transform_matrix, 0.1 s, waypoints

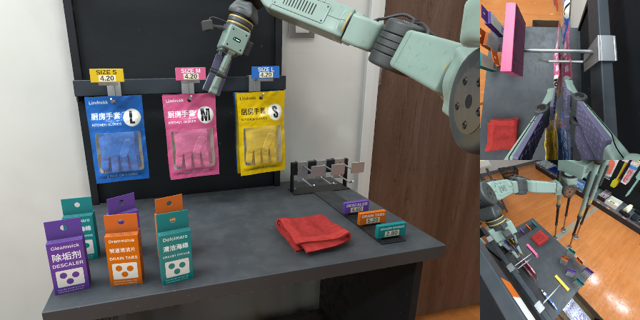R 836 105 1019, 11 41 -91, 98 -20 3, 10. Base. Camera 48 404 1056, 88 -41 -26, -43 -90 -2
matrix: 0.165 0.980 0.111 0.836 0.892 -0.196 0.408 0.105 0.422 0.031 -0.906 1.019; gripper: 0.010
base: 0.000 0.000 0.000

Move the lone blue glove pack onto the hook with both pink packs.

matrix: 0.173 0.982 0.075 0.834 0.889 -0.189 0.416 0.098 0.423 -0.005 -0.906 1.037
base: -0.001 0.000 0.000
